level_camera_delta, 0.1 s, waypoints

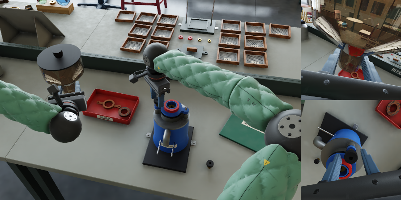R -2 774 744, 0 100 0, -48 0 88, 44. L -301 646 692, -19 16 97, 98 0 20, 47. Base. Camera 1016, -3 72 69, 100 4 0

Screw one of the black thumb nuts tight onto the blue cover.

R500470500500500500500 L500500500500500500490 B500500500
